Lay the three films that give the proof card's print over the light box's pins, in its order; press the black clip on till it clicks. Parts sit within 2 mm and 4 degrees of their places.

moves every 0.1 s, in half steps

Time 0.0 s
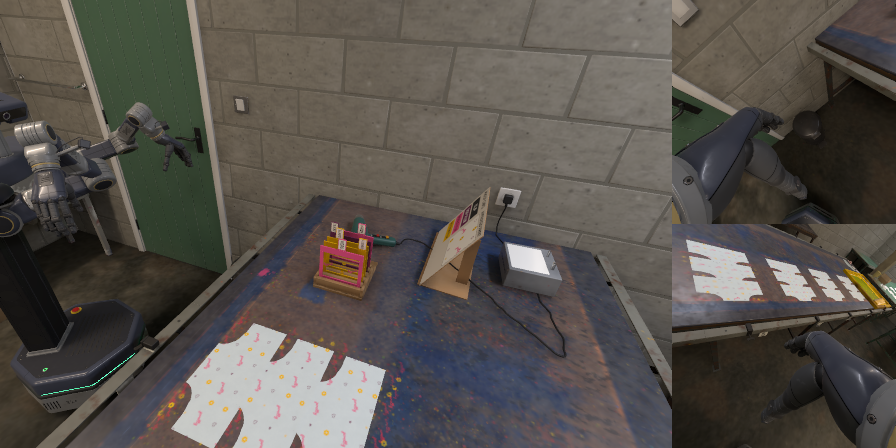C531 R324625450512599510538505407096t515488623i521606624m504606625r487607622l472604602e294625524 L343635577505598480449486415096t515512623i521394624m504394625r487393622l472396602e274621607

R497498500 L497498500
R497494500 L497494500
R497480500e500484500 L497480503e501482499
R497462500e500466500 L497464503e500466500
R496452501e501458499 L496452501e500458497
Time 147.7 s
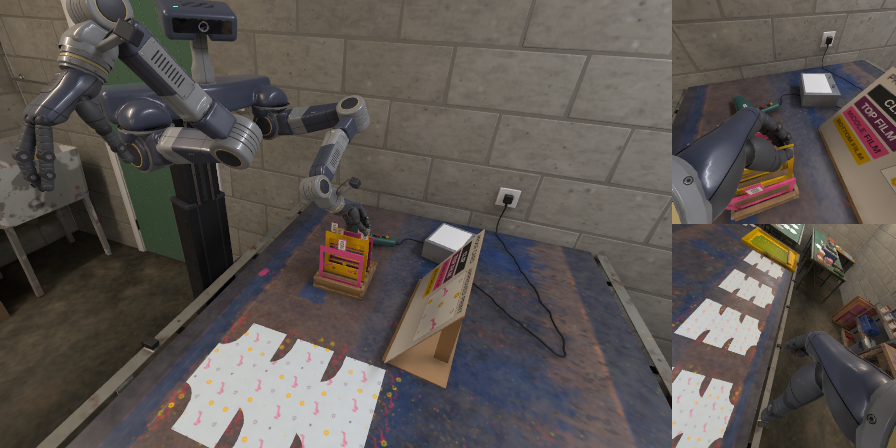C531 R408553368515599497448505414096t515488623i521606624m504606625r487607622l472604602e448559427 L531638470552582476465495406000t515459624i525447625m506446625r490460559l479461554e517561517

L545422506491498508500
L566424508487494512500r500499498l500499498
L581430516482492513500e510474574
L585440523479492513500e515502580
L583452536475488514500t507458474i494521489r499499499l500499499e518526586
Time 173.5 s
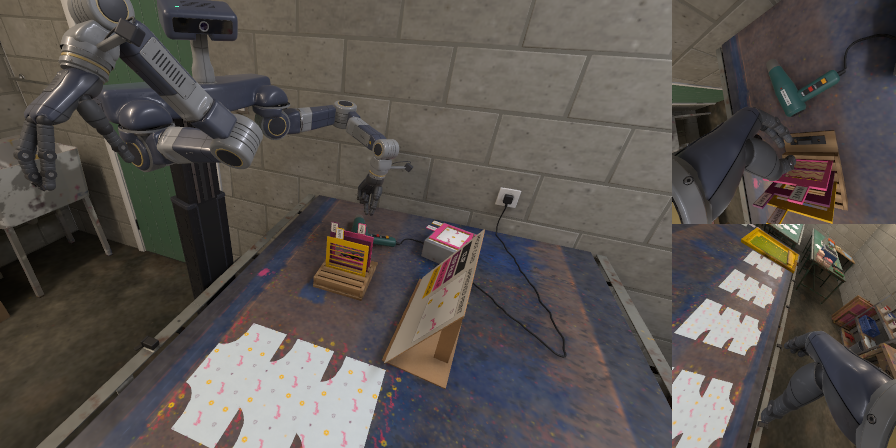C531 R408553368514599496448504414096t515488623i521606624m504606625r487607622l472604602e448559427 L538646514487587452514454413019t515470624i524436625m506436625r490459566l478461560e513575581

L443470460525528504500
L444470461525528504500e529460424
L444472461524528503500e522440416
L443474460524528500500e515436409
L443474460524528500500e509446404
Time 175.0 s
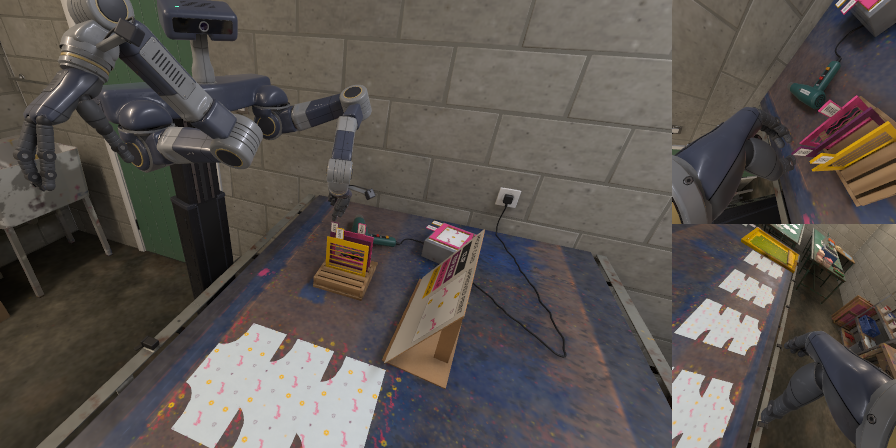C531 R408553368515599497448505414096t515488623i521606624m504606625r487607622l472604602e448559427 L508640494475596508464499407019t515470624i524436625m506436625r490459566l478461560e519555532

hold
L499512501
L499526501499498501500
L497532503497498500500
L498530504497500500500
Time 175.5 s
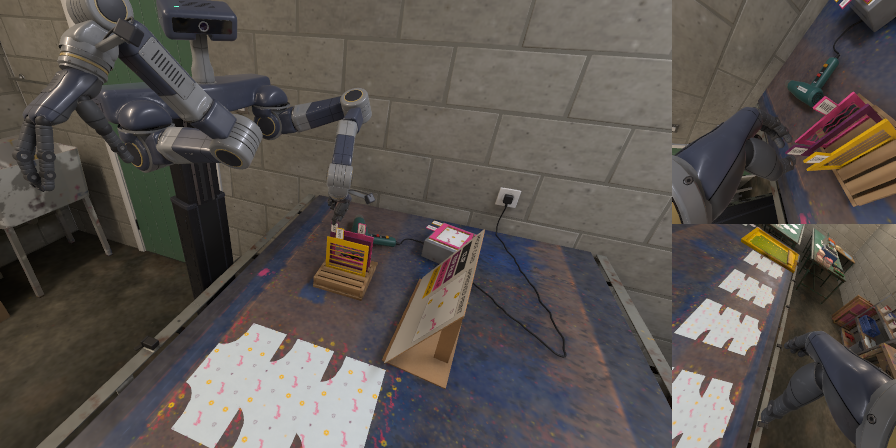C531 R408553368515599497448505414096t515488623i521606624m504606625r487607622l472604602e448559427 L508645494475597507465498406019t515470624i524436625m506436625r490459566l478461560e520558531

L498528504
L498524504497500500500
L496514501
hold
hold
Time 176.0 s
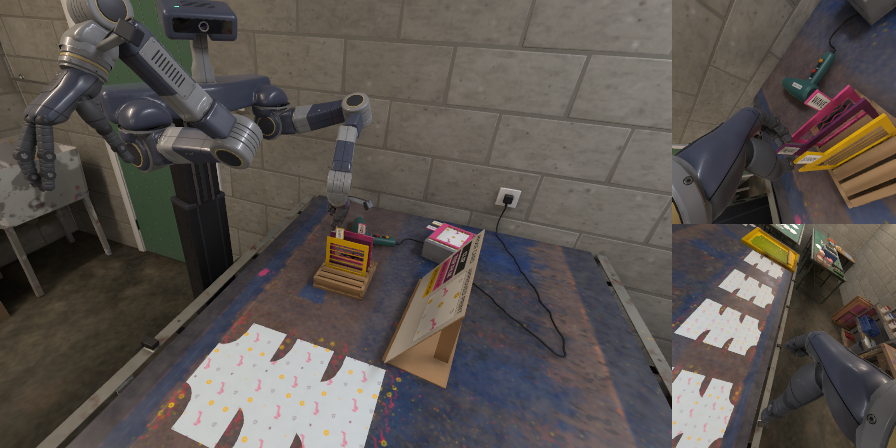C531 R408553368515599497448505414096t515488623i521606624m504606625r487607622l472604602e448559427 L507650494475597506465496407019t515470624i524436625m506436625r490459566l478461560e520561531

Lt500497500i500504500m500504500
Lt500496500i500505500m500505500
Li500505500m500505500
Lt500497500i500505500m500505500
Lt500497500i500505500m500505500
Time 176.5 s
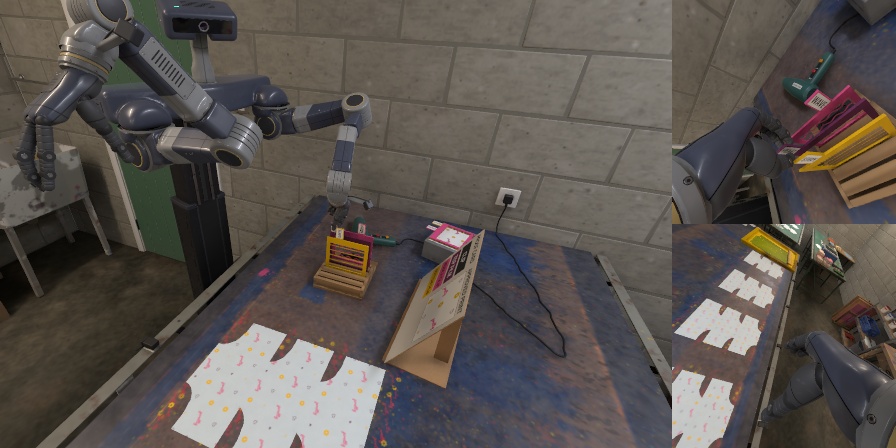C531 R408553368515599497448505414096t515488623i521606624m504606625r487607622l472604602e448559427 L507650494475597506465496407008t515466624i524442626m506443625r490459566l478461560e520561531

Lt500497500i500505500m500505500
Lt500497500i500506500m500505500
Lt499497501i500505500m500504500
Lt499500500i500503499m500501499
Lt501484494i498507496m500507496r500500499l501500499
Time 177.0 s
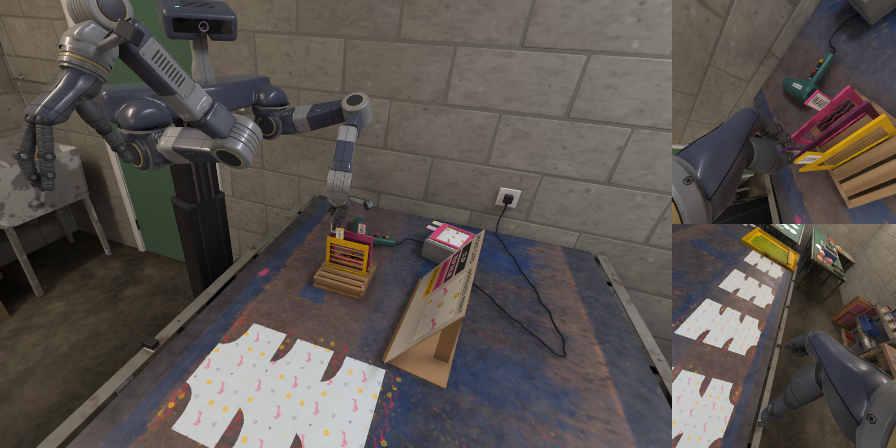C531 R408553368515599497448505414096t515488623i521606624m504606625r487607622l472604602e448559427 L508650494475597506465496407002t515465625i524448626m506448625r490459566l478461560e520561531

Lt504468484i496514493m499513491r500500497l501500497
Lt506459475i494519490m498519488
Lt506461477r500500497
Li493520490r500500497l501500497
Lm498519488
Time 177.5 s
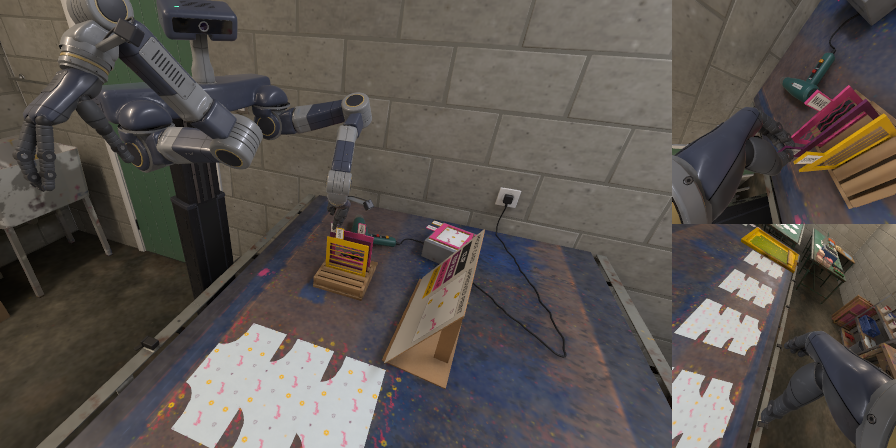C531 R408553368515599497448505414096t515488623i521606624m504606625r487607622l472604602e448559427 L508650494475597506465496407000t515461623i524448625m506448624r490459562l479461556e520561531

Li494521489r500500497
Lr500500497l500500498
hold
hold
L500500503r500499498l500499498
hold
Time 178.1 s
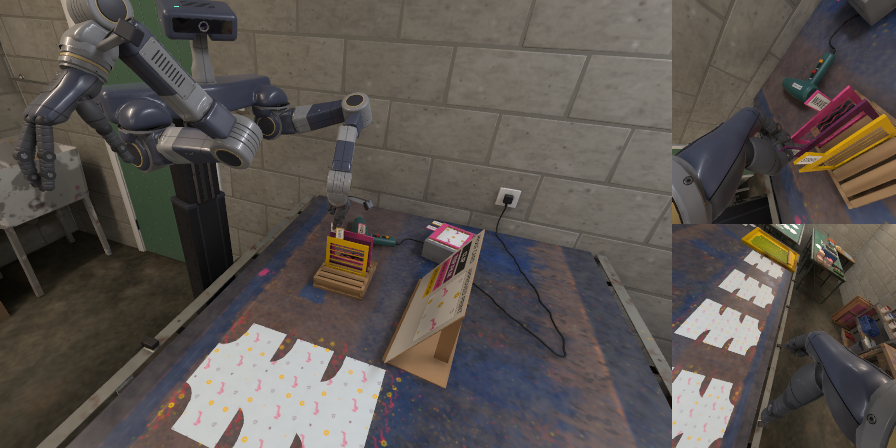C531 R408553368515599497448505414096t515488623i521606624m504606625r487607622l472604602e448559427 L508650495475597506464496407000t515461623i523448625m506448624r491459558l479461553e520561531

hold
Lm498519489r499499499l500499499
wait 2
L499474501r500499499l500499500
L501448501
L514434498497496500500
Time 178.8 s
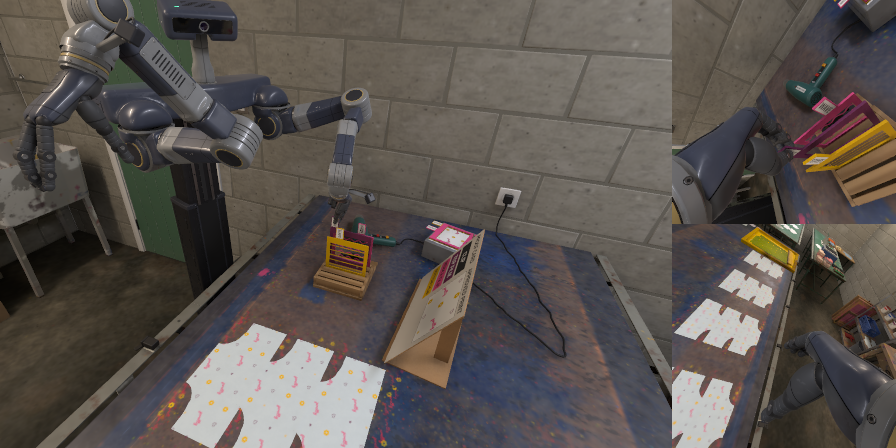C531 R408553368514599497448505414096t515488623i521606624m504606625r487607622l472604602e448559427 L509643495475597506465496407000t515461623i523448625m506449625r490457556l478458551e520558533

L531430496493494498500
L556434491488490495500e498478537
L576442489483486493500e507512544
L587454495481480493500e511528552
L589466504476476494500e508528551
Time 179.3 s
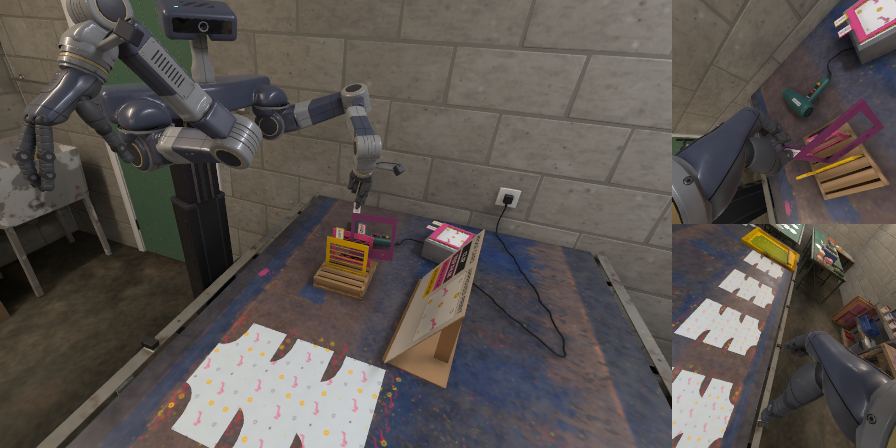C531 R408553368515599497448505414096t515488623i521606624m504606625r487607622l472604602e448559427 L528627492480597488478483404000t515461623i523448625m506449625r490457556l478458551e520555544

L579478513475476496500e505526554
L564488521473476497500e504532558
L553496530472476498500e497528566
L546502537472476498500e492524569
L543506542470476497500
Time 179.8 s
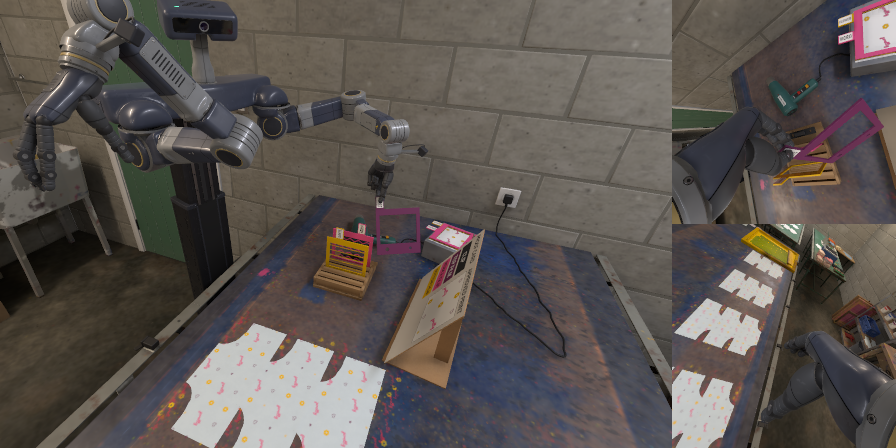C531 R408553368515599497448505414096t515488623i521606624m504606625r487607622l472604602e448559427 L545625498488590459500459409000t515461623i523448625m506449625r490457556l478458551e519562562

L541512546470478497500
L541514549472478495500
L540516548472478495500
L541518546472478495500
L543520545472478495500
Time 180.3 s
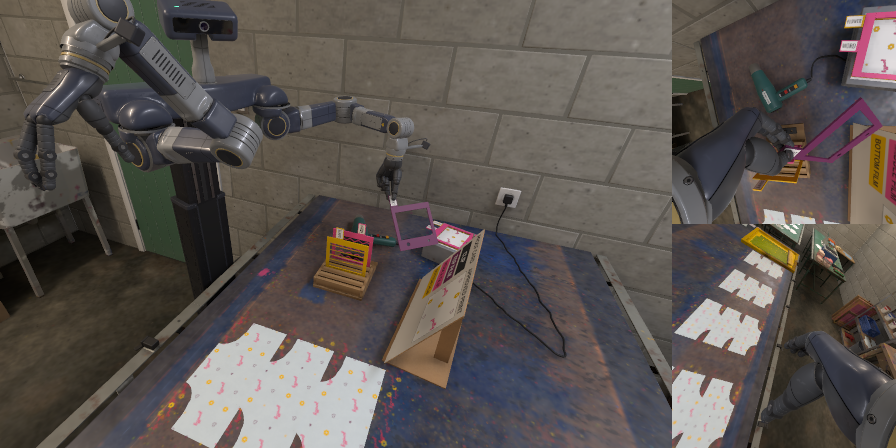C531 R408553368515599497448505414096t515488623i521606624m504606625r487607622l472604602e448559427 L558629511502576435516435425000t515461623i523448625m506449625r490457556l478458551e513571582

L541520544472478493500
L541522544472476493500
L543522542472478490500
L544522541472478490500
L544524538474478489500
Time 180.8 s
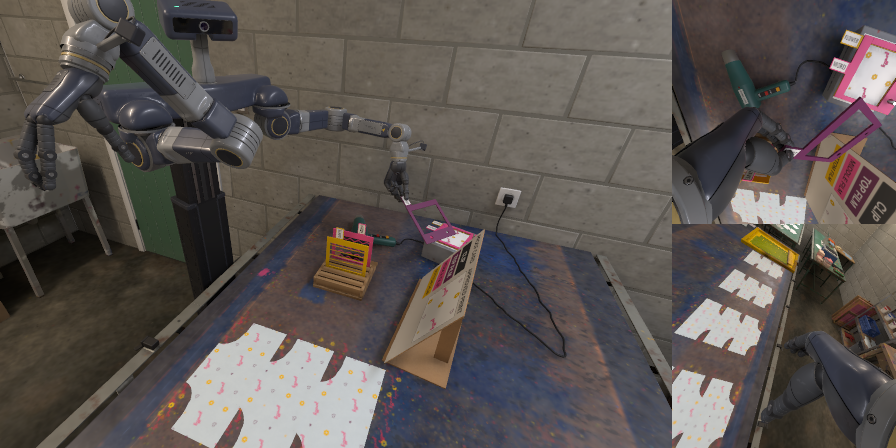C531 R408553368515599497448505414096t515488623i521606624m504606625r487607622l472604602e448559427 L571635521521557421523418447000t515461623i523448625m506449625r490457556l478458551e504583594

L546528534474478489500
L549530528474478486500
L551532524474478486500
L553538520474478483500
L553544517474478483500
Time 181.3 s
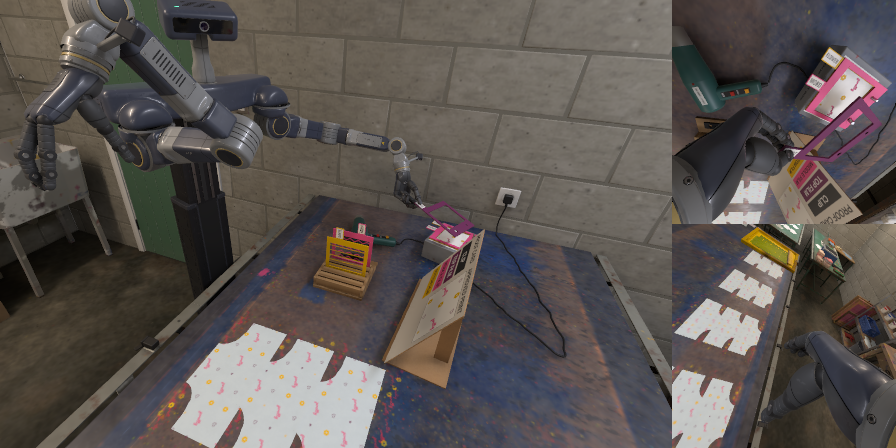C531 R408553368515599497448505414096t515488623i521606624m504606625r487607622l472604602e448559427 L588645529547529416518404477000t515461623i523448625m506449625r490457556l478458551e497598596

L553552514477480483500
L547560511480482483500
L529556506488488489500
L513544502495494494500
L503524500497496497500
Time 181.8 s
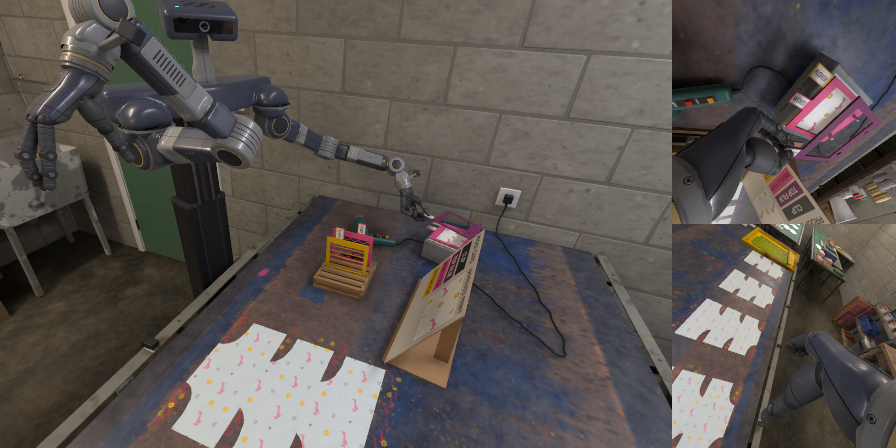C531 R408553368514599497448505414096t515488623i521606624m504606625r487607622l472604602e448559427 L598659532558513420511401492000t515461623i523448625m506449625r490457556l478458551e496612590

hold
L496496498
hold
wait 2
L497496497
hold
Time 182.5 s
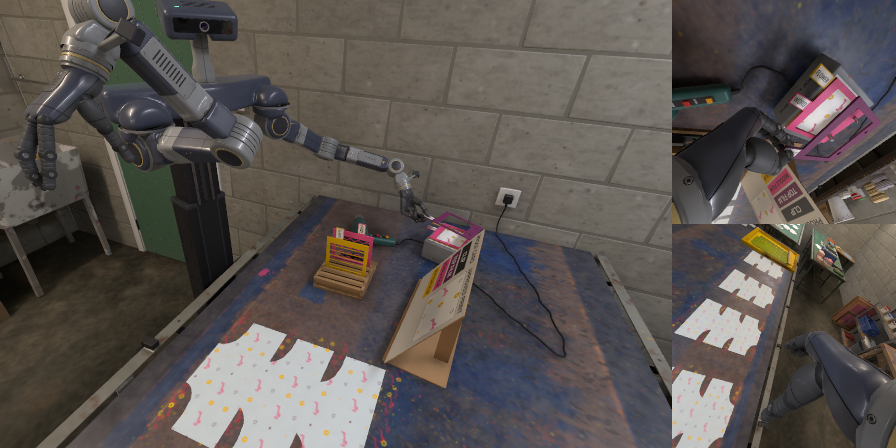C531 R408553368514599496448505414096t515488623i521606624m504606625r487607622l472604602e448559427 L598659532559513420511401492000t515461623i523448625m506449625r490457556l478458551e496613590

hold
L496496498
hold
hold
L499508499506500498500
